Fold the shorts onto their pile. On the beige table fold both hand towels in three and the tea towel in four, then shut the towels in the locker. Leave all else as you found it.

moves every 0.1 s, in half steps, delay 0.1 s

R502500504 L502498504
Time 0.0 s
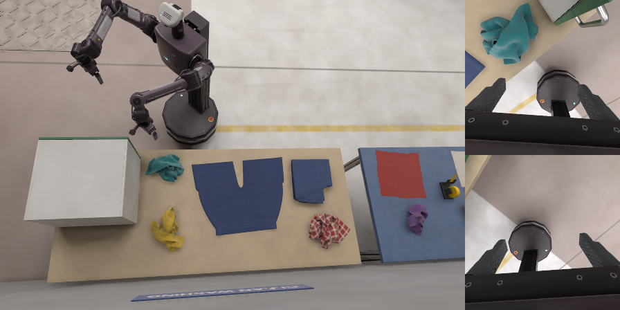C570 R341868486500600500423500564110e375805555 L421888412500600500423500564110e483815456

B500502502
B501508507
B503515515
B504523523
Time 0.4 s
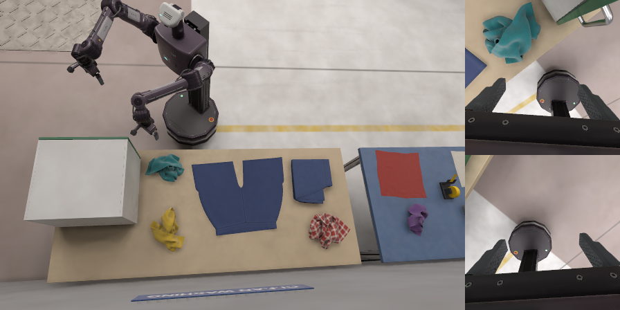C570 R343868483500600500422500563110e376805553 L423888411500600500422500563110e485815456

R509498493 L509504493 B505531530
B506538536
B506544542
B507549547
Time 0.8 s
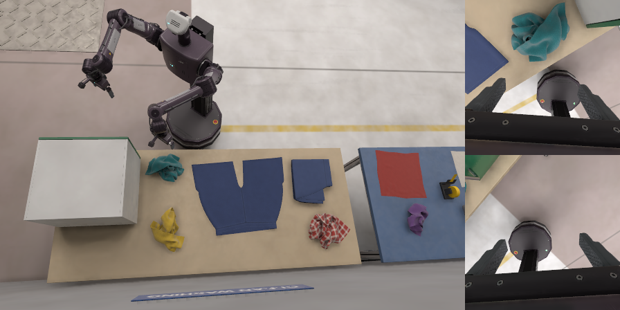C570 R361868460500600500417500555110e386805535 L449888395500600500417500555110e503815448

B507553551
B507557555
B508560558
B508562560
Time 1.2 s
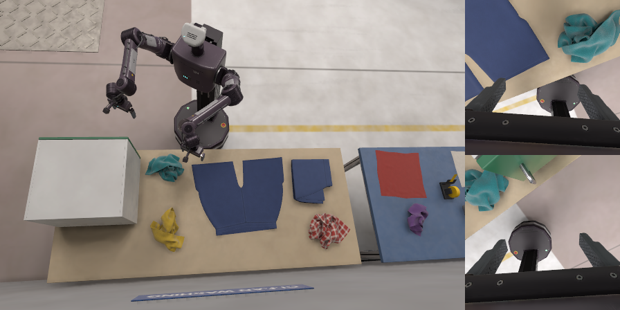C570 R395868427500600500409500541110e407805507 L492888378500600500409500541110e536815438

B508564562
L502498504 B508564562
B508563561
B508561559
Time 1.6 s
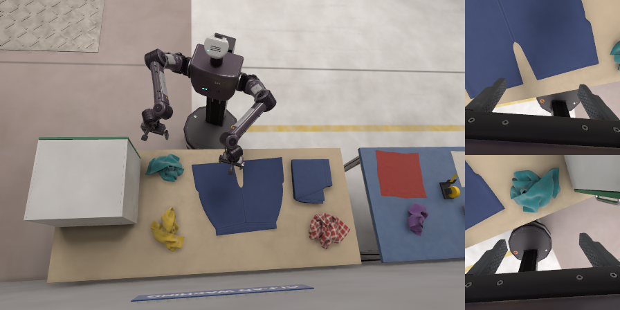C570 R442868396500600500403500523110e438805477 L546888365500600500403500523110e577815434

B508558556
B507555553
B506551549
B506545544
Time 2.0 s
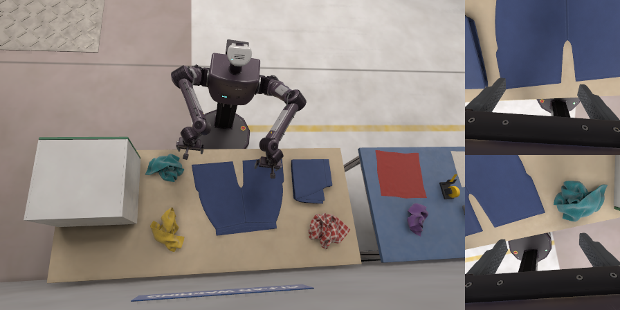C570 R488868376500600500400500506110e471805455 L596888363500600500400500507110e616815436

B506539538
B505533532
B504526525
B503518518
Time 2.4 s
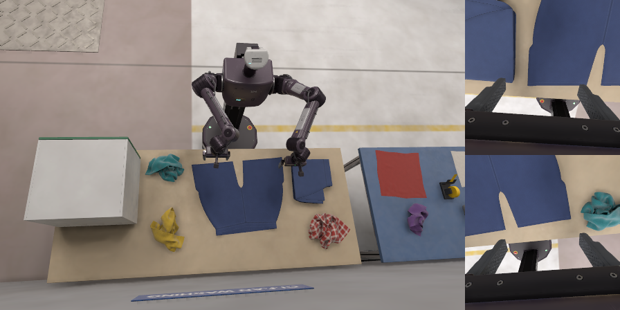C570 R520868368500600500400500495110e496805443 L629888367500600500400500495110e642815442

B502510510
hold
hold
hold
